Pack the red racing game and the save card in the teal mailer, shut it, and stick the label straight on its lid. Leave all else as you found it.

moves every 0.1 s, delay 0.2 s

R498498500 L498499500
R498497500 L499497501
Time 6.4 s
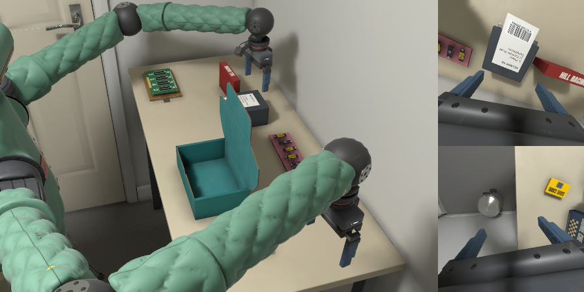C538 R561682406500600500457500590110e462624326 L539699594500600500457500590110e423662642

R498494500e506493506 L499494501e506499496
R499489500e506488506 L499489500e506494496
R498484500e506483506 L498485500e505489496
R498482500e506480506 L498482500e505486496
R498478500e506477506 L498478501e506483496
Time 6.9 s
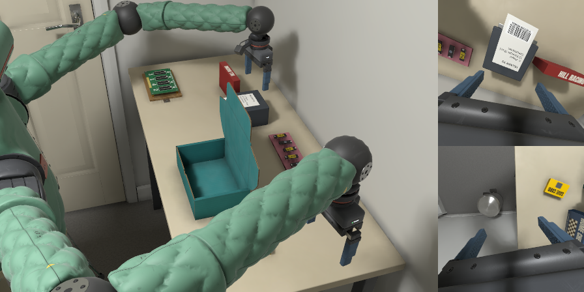C538 R561680406500600500457500590110e462622326 L539697594500600500457500590110e423660642

R499473500e506474507 L499474501e506480496
R498472501e506474507 L499473501e506480495
R498473501e506475507 L499473500e506480495
R498477500e506477506 L498478500e506483496
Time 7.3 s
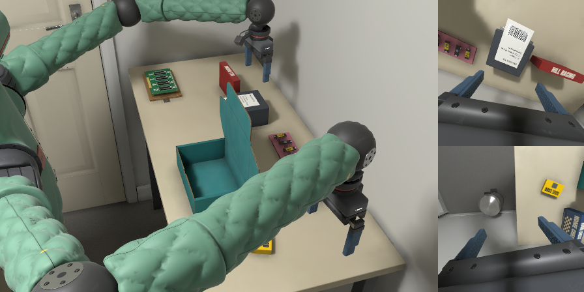C538 R561672406500600500457500590110e462614326 L538689594500600500457500590110e423652642

R499479500e507478506 L498480500e506484496
R499478500e507476506 L499479501e506483496
R498476500e506474506 L499476501e506480496
R498476500e506475506 L498477500e506481496
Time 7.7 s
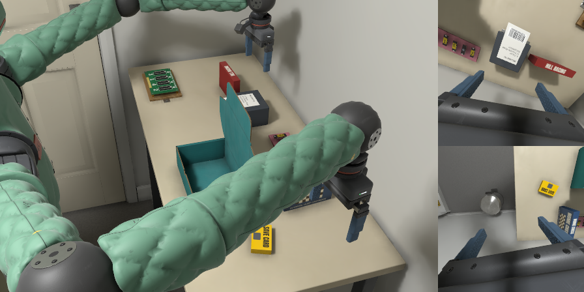C538 R561662406500600500457500590110e462605327 L538679594500600500457500590110e423643642

R498475500e506475507 L498475500e506480496
R498477500e507476507 L499478500e506482495
R498479501e507476507 L499479501e507483496
R498478501e507476507 L499478501e506482496
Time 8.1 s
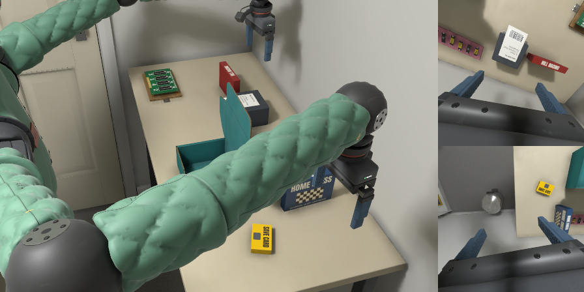C538 R561653406500600500457500590110e461596326 L538669594500600500457500590110e422633642

R498477500e506476507 L498478500e506482496
R498477500e506476507 L498478500e506482495
R498479500e507478507 L498479500e507484496
R498479500e507478506 L499479501e507484495
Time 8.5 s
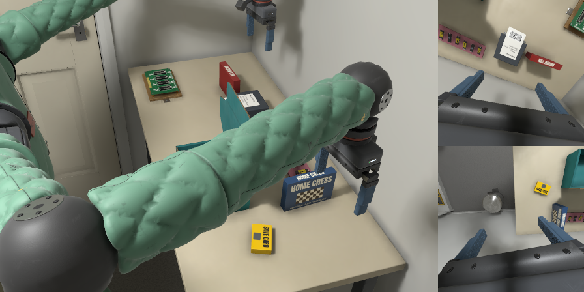C538 R561644406500600500457500590110e461587327 L539661594500600500457500590110e422625642

R498477500e507476507 L499478501e507482495
R498478500e507476507 L498479500e506483496
R498477500e507475507 L498478500e506482496
R498477501e507475507 L498477501e507482495
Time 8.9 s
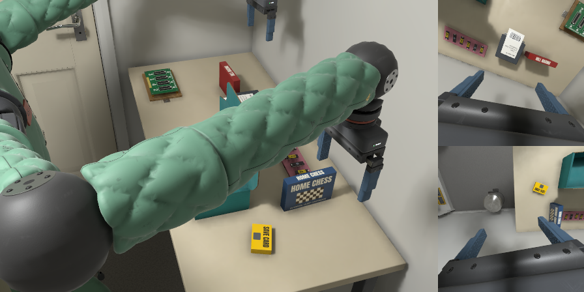C538 R561636406500600500457500590110e461579326 L539652594500600500457500590110e422616642

R498477501e507475507 L498477501e507481495
R498477500e507475507 L498477500e507481495
R498477500e507476507 L499478500e507482495
R498476500e507475507 L499477500e507482495
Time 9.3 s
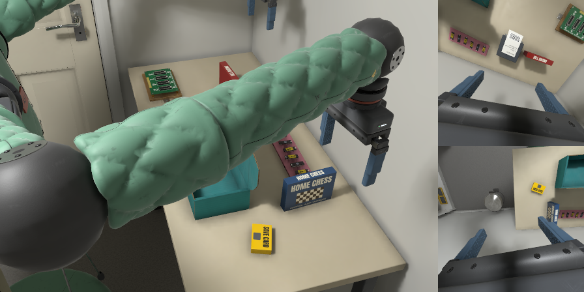C538 R561626406500600500457500590110e461569326 L539643594500600500457500590110e422607643

R498476500e507474507 L498477500e507481495
R498477500e507474507 L498477501e507481495
R498478500e508475507 L498479501e507481495
R498482500e508477507 L498483501e507484496
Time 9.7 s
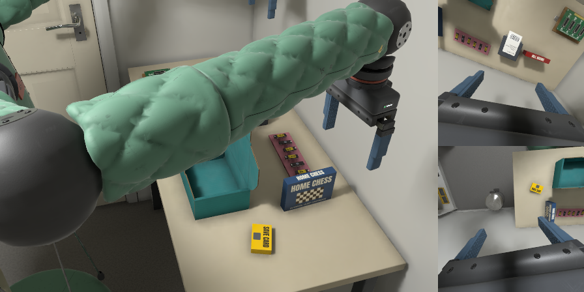C538 R561617406500600500457500590110e461561326 L539634594500600500457500590110e422598643

R498488500e508483507 L498488500e507490495
R498492501e507489508 L499492500e508496496
hold
hold
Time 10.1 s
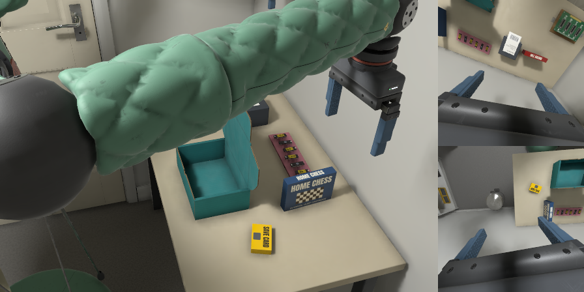C538 R561610406500600500457500590110e462553326 L538627594500600500457500590110e422590643

hold
hold
hold
B499499500
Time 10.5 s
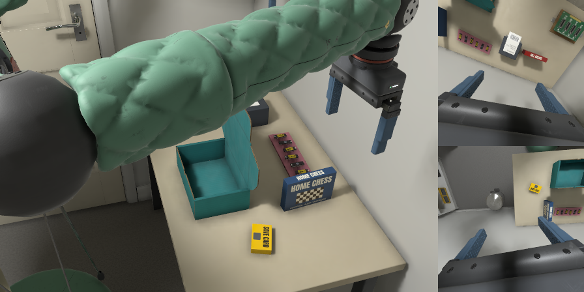C538 R562610406500600500457500590110e462552326 L539627594500600500457500590110e422590643

B492496500
L498498500 B481490500
B470484500
B460478500
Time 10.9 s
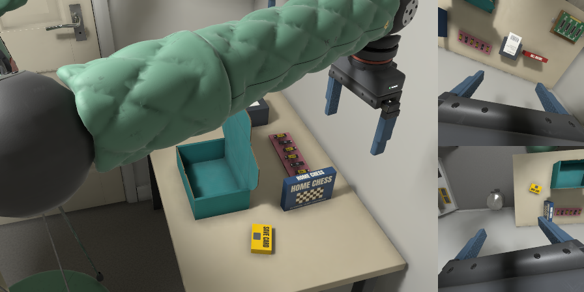C538 R561610406500600500457500590110e461552325 L538627593500600500457500590110e421590642

R494496495 B452474500
B446471500
B443469500
B444469500
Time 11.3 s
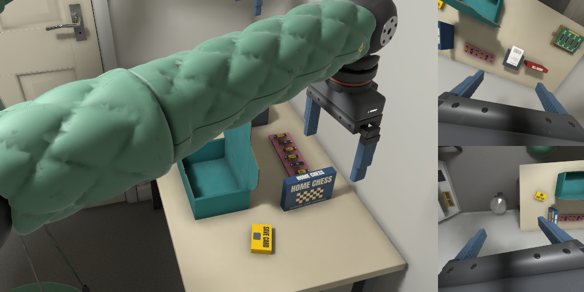C538 R547610387500600500457500590110e449554309 L525626575500600500457500590110e410589627

B447471500
B452474500
B460479500
B470484499
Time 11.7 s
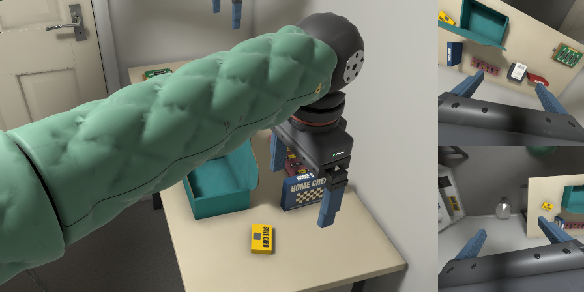C538 R532610366500600500457500590110e435552289 L509626554500600500457500590110e395590605

B481490499
hold
hold
hold
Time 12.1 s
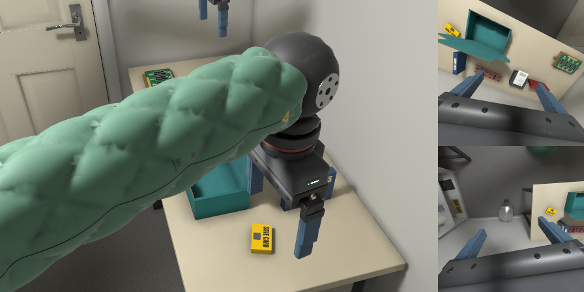C538 R525610356500600500457500590110e426551278 L502626544500600500457500590110e386590593

hold
hold
hold
hold
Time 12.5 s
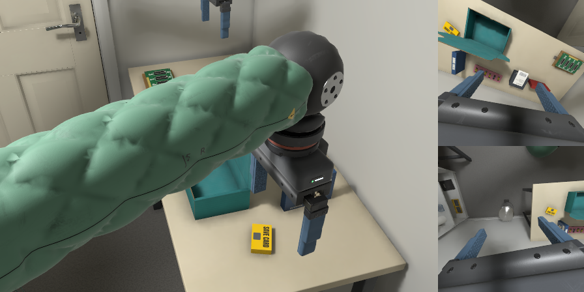C538 R526610358500600500457500590110e425552277 L503628545499600500457500590110e386590593

hold
hold
hold
R497501503502499499500 L499501504500502500500
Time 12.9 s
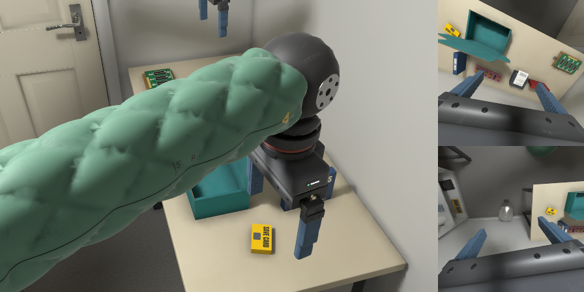C538 R525610356500600500457500590110e425552276 L502626544500600500457500590110e386590593

R494503503504497498497 L498503506500504500496
R491508506508493496500 L498505509500506500500
R488512510512490494500 L500508512500507500491
R486517513515488493497 L501513516500509500500
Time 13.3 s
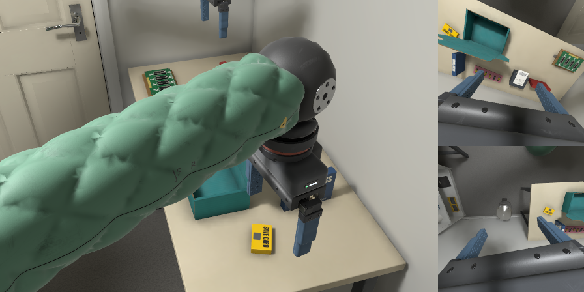C538 R524611358502600504454498589107e425555275 L503628546499600500461500592109e386590594

R485520516517487492494 L502516520500512500494
R485520517517486492500 L503518524500513499500
R484519517517486492500 L503519526500514499495
R483517516516487492500 L502520526500515500500
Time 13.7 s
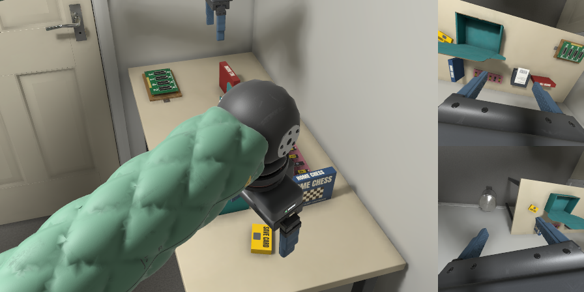C538 R519619364510596527438485577101e422577264 L504634553499600500475500597095e385594595

R484516515515488493500e497573496 L501519525500514500500e504508498
R483517515516487492494e493565500 L502519526500514500494e505509497
R482518516517486492500 L503518526500515499500
R482519517517486492500 L503521527500516499496
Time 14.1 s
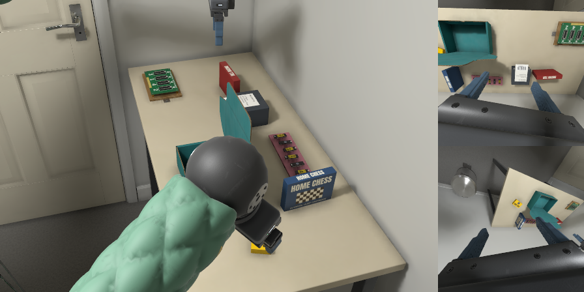C538 R514627371513585550423477559095e420616260 L506643564499600500496500600084e383598597

R483520518517486492500 L502522529500517500500
R485521519515486492496 L503522529500517500496
R490523521512488493500 L504522528500517499500
R495525523510490494500 L503522528501516499497
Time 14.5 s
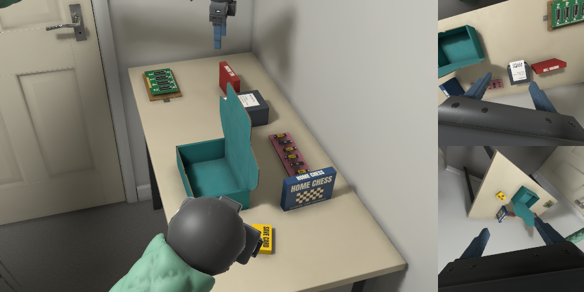C538 R507636378510569572410476536091e414646262 L508652575500600500520500598076e382603598

R498529526507491494500 L503522529501516500500e510510493
R502531527504493495500 L503521528500516500500e510509492
R506534529502494496500 L503522529500517500500
R510537531499496496497 L503522529500517499497
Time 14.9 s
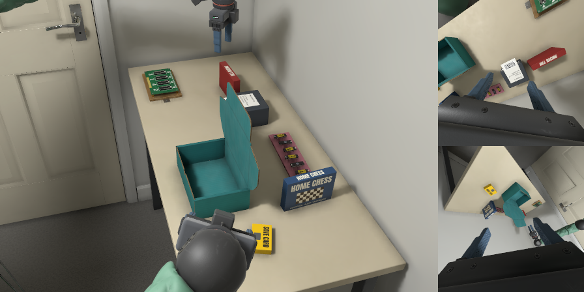C538 R506648388505559581404481520091e412662267 L510662587500600500543500590073e382607598

R514538533496498496497 L503522528500517499500
R517541535495498496497 L502522529500517500500
R518541535495498497500 L503522529500517500500
R518540535495499497500 L503520528501516499500
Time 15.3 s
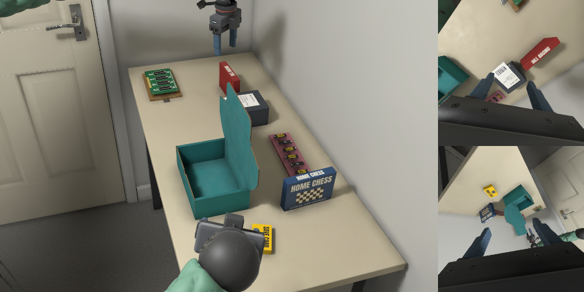C538 R512665401503560580402486514088e419666274 L512673599500600499564501577070e384612596

R518540535494499496500 L502521527501516499500
R517539535494499496500 L502521526500516500500
R518541535494499497500 L503520527500516500500
R518540534495499497500 L502518524500514499500
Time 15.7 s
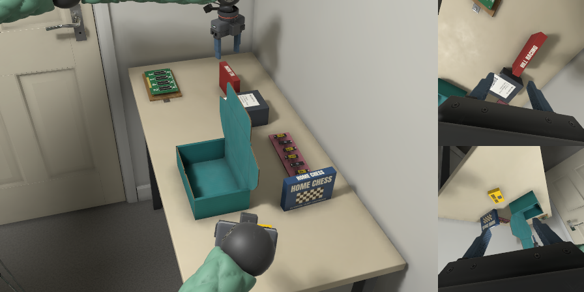C538 R519681414504565576401491512088e429675286 L514681610500600500579500561070e387617594

R518539534495499496500 L501516520501512499500
R515535531495500497500 L500512517501510499500
R512528526495500497500 L500508513501508500500
R509520518 L499506510500506500500
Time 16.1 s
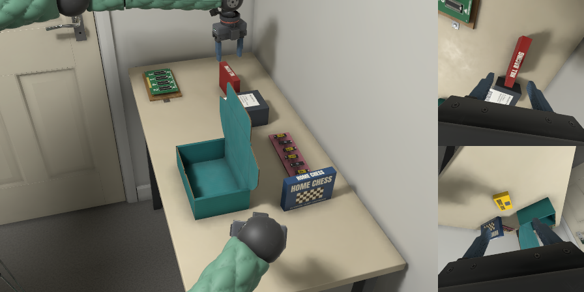C538 R529701430505571570401497511088e437684301 L516690621500600500591500542070e392621589

R506512511498500498500 L498504507500504500500
R502507506 L497503504500502500500
L498500501
R499498501500500500500 L498499500
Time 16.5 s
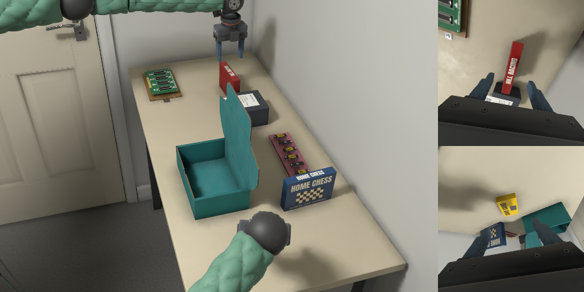C538 R533710438507574567401500510088e441689311 L516694625500600500594500534070e395623586

hold
hold
hold
hold
R498497500
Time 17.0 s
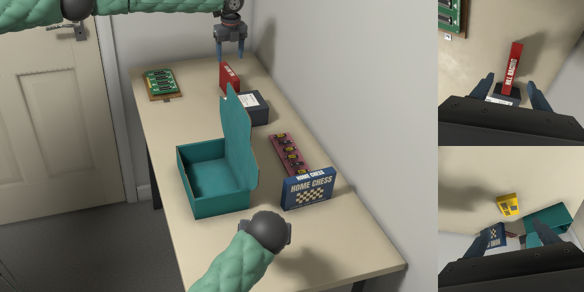C538 R533710438507574567401500510088e441689312 L517694625500600500594500534070e395623586

R497496499
hold
hold
hold
L497503499500501499495
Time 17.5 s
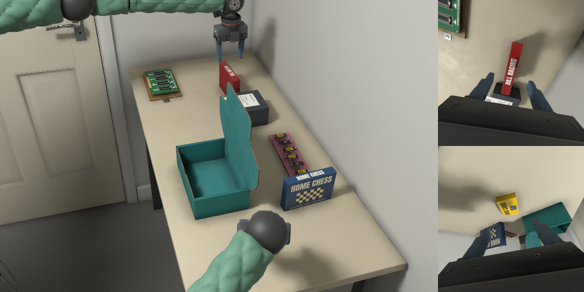C538 R533709438507574567401500510088e441689311 L517694625500600500594500534070e396623586

L497509499500501499483e515506484
L497517500
L498521500501500500484
L497524499
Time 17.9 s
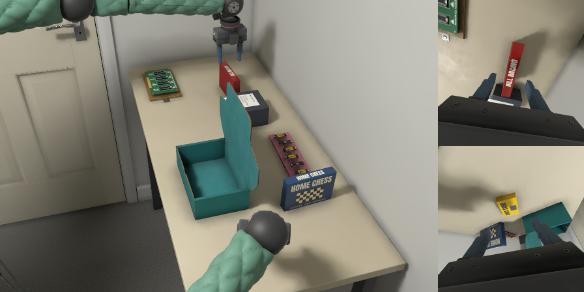C538 R533709438507574567401500510088e441689311 L516697625500600500594500533053e395624586

L496521499500500499496
L496517499500500499500
L496513500500500500491
L498508499
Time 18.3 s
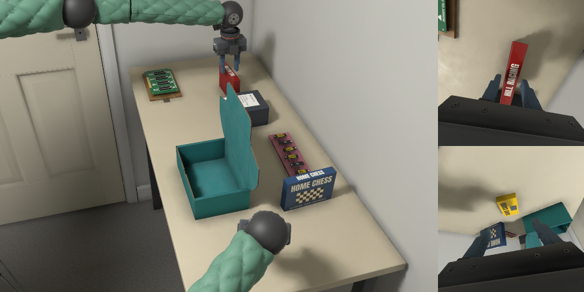C538 R533709438507574567401500510088e441689311 L516707625501600500594499533042e396628584

L497505499
hold
hold
hold
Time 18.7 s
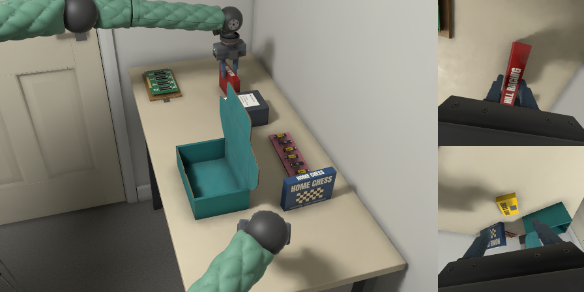C538 R533709438507574567401500510088e441689311 L516711625500600500594500533033e397631582

L498498499500500500489
hold
hold
hold
L496495500
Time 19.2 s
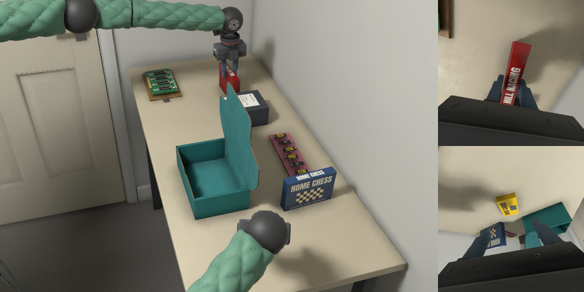C538 R533709438507574567401500510088e441689311 L516711625500600500594500533025e398631582

L496489500
L496479499500500499500
L494470496
L488463493501500497500e487486515
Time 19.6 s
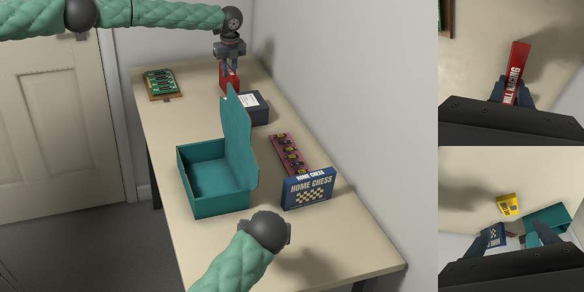C538 R533709438507574567401500510088e441689311 L516710625500600500594500533025e397631583

L480463487501501496500e472484525
L472464483501501495500e464485530
L468464479501501494500e461488529
L467463477501501494500e462489525
